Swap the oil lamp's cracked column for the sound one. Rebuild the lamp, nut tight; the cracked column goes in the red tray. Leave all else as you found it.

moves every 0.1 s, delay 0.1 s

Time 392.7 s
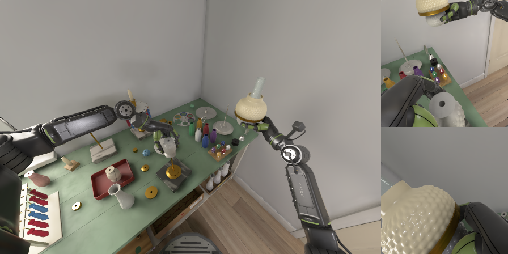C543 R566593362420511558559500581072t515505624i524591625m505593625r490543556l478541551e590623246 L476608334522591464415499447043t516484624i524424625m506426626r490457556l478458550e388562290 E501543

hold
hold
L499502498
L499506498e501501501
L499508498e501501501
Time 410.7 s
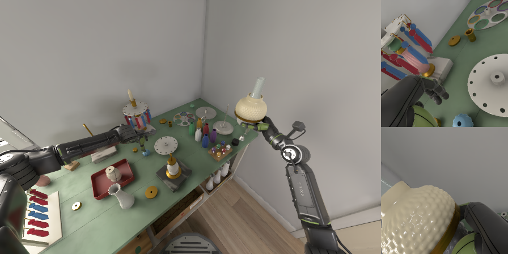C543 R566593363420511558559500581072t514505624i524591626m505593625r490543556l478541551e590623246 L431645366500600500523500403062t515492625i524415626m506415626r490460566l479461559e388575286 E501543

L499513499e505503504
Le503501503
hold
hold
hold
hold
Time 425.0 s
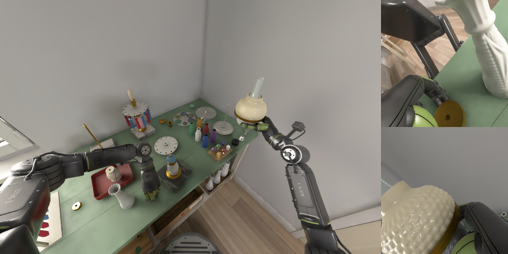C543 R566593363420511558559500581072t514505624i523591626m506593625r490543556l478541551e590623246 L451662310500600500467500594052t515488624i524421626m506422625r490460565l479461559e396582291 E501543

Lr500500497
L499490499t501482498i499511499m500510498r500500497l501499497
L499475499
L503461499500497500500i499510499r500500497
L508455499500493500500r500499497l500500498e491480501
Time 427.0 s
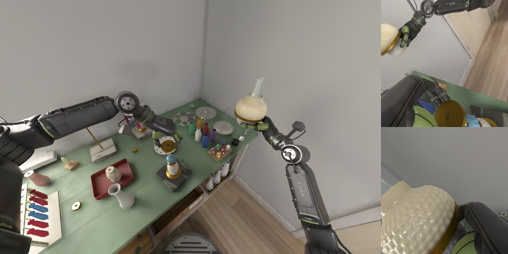C543 R566593363420511558559500581072t514505624i523591626m506593625r490543556l478541551e590623246 L476602333500600500400500496051t515488624i524422626m507422625r490457556l478458551e390557293 E501543

Rt506555483m501469493
hold
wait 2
L498499498
hold
hold
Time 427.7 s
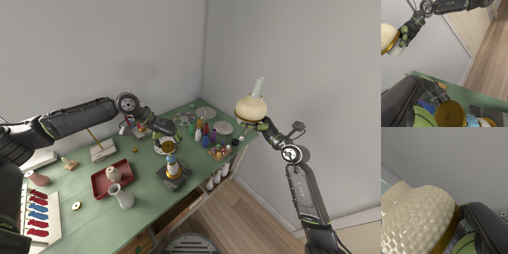C543 R566593363420511558559500581072t514505624i523591626m506593625r490543556l478541551e590623246 L476602333500600500400500497051t515488624i524422626m507422625r490457556l478458551e390557292 E501543

hold
L500507499e501500501
L501516499
L501520499
L501518499
L500514498
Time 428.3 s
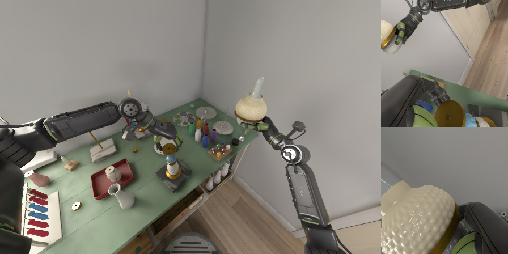C543 R566593363420511558559500581072t514505624i523591626m506593625r490543556l478541551e590623246 L476609333500600500400500497051t515488624i524422626m507422625r490457556l478458551e390560293 E501543

L500509498
L500507498
L500506499
L499504499
Lt500481498m500508499r500499500
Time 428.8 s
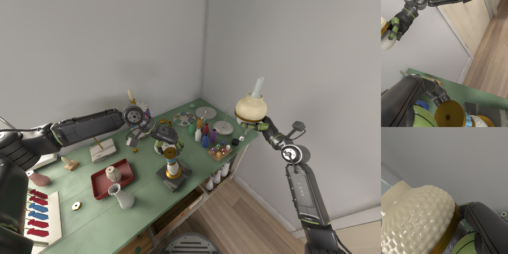C543 R566593363420511558559500581072t514505624i523591626m506593625r490543556l478541551e590623247 L477614333500600500400500497050t515488624i524422626m506423625r490457556l478458551e391562293 E501543

hold
hold
L499502498
L499506498
L499508498
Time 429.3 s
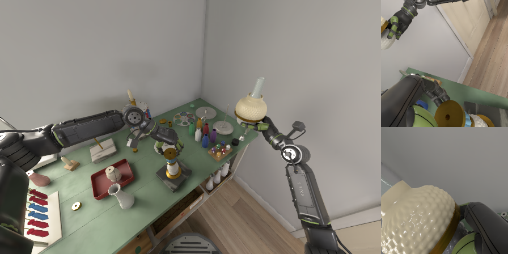C543 R566593363420511558559500581072t514505624i523591626m506593625r490543556l478541551e590623246 L476616333500600500400500497051t514488625i524422626m507422626r490457556l478458551e391563293 E501543

L500507499
L500504499t503481498
L499501498
hold
hold
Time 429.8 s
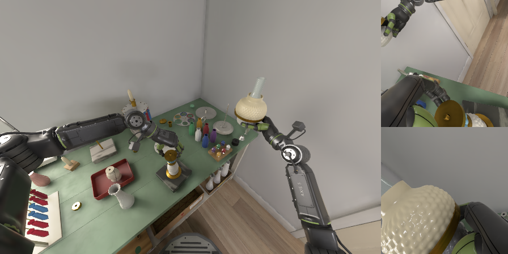C543 R566593363420511558559500581072t514505624i523591626m506593625r490543556l478541551e590623246 L477619333500600500400500497051t514488625i524422626m507422626r490457556l478458551e391564293 E501543

L499499498500499500500t502486499i499507499m500507499
Rt507555483 L499499498500498500500t501495500i500502500m500502500
L499499498500497500500t500501500i500499500m500499500
L499500498500497500500t500503500i500497500m500497500
L499500499500498500500t500505500i500495500m500495500
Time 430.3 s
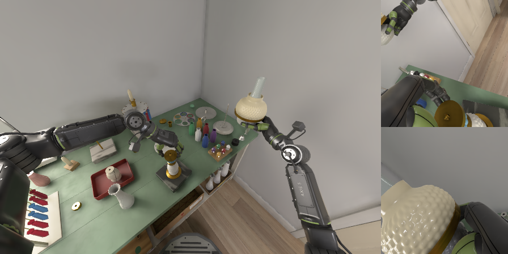C543 R566593363420511558559500581072t515505624i523591626m506593625r490543556l478541551e590623246 L476619333500600500400500493055t514490625i524420626m507420626r490457556l478458551e390564292 E501543

L499496499500498500500t501512499i500487499m500486499r500502503l500501504
L499482499t501508500i500489500m500489500r500501503l500501503
L498469500501498500500t501504500i500493500r500502506l501502506e498485500
L489467505501492500500i500499500m500499500r500501503l500500503e494482496
L478474511500485500500t500499500r500500502l500500503e489485490
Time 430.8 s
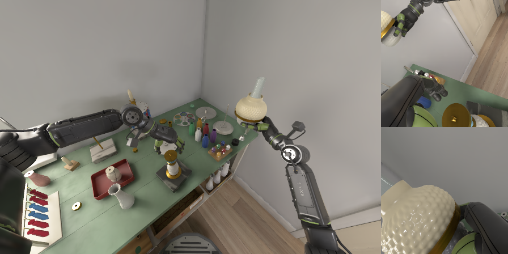C543 R566593363420511558559500581072t515505624i523591626m506593625r490543556l478541551e590623246 L475609334500600501401500486075t515499625i524408626m507408626r490459561l478460556e388559291 E501543

L470488516499477500500r500500502l500500502
L467499519500470500500
L466506518500468500500r500500502
L466505519501467500500r500500502l501500501
L466505518500467500500r500500502l501500501
